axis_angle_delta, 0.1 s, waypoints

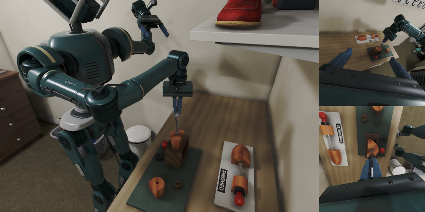R 473 9 276, 2 0 -100, -94 -34 -2, 8. L 257 285 509, 72 -41 -56, -44 -89 10, 110. Base. Camera 698 -606 686, -38 77 -51, 90 43 -3

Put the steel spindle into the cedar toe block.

right position: 0.1 0.1 0.0; rotation: 0.07 0.00 -1.00 15.0; gripper: 0.0
left position: 0.0 0.0 -0.1
base: 0.0 0.0 0.0
